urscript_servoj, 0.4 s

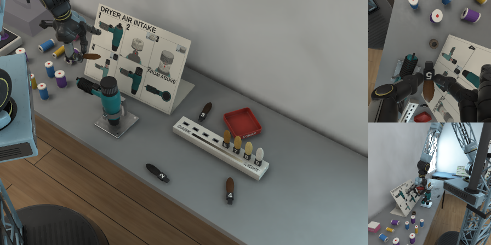R joints -50 26 9 137 -56 14 51, 342 381 245, 19 6 -98, 46 87 14, 20, tips 0 -24 175, 30 110 169, 0 19 178, -30 105 172. Torso joints 654. Base. Camera 342 -1031 1456, 17 63 -76, 97 -25 1
servoj([-0.8653, 0.4542, 0.1624, 2.3992, -0.9840, 0.2443, 0.8874])
rq_move(222)
set_thumb([0.000, -0.024, 0.175])
set_index([0.030, 0.110, 0.169])
set_middle([0.000, 0.019, 0.178])
set_ring([-0.030, 0.105, 0.172])
set_torso([0.654])
set_base([0.000, 0.000, 0.0000])

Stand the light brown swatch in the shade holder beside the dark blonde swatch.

servoj([-0.6143, 0.4717, 0.2367, 2.3643, -1.0633, 0.2070, 0.4902])
rq_move(246)
set_thumb([0.000, -0.020, 0.174])
set_index([0.030, 0.111, 0.168])
set_middle([0.000, 0.012, 0.175])
set_ring([-0.030, 0.111, 0.168])
set_base([0.000, 0.000, 0.0004])
